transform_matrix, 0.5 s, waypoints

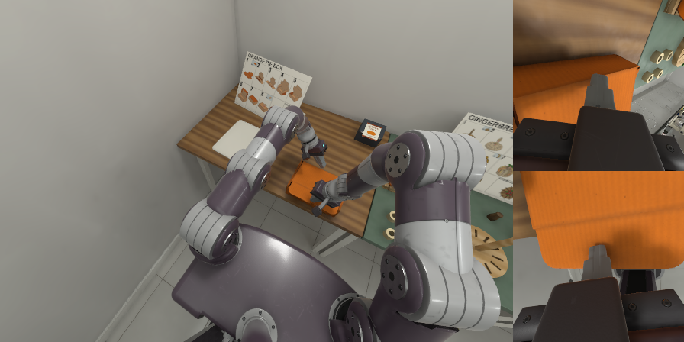R 394 0 137, 15 28 -95, -1 -96 -28, 0. L 589 26 104, -1 -64 -77, -1 -77 64, 0. Base. Camera 5 35 839, 46 27 -84, 50 -87 0
right matrix: 0.989 -0.009 0.150 0.394 -0.051 -0.959 0.280 0.000 0.141 -0.284 -0.948 0.137; gripper: 0.000
left matrix: 1.000 -0.007 -0.007 0.589 -0.010 -0.769 -0.639 0.026 -0.001 0.639 -0.769 0.104; gripper: 0.000
base: 0.000 0.000 0.000

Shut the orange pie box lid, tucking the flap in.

right matrix: 0.988 -0.008 0.155 0.377 -0.051 -0.960 0.276 -0.001 0.147 -0.280 -0.949 0.103
left matrix: 1.000 -0.008 0.000 0.589 -0.007 -0.765 -0.644 0.017 0.005 0.644 -0.765 0.102
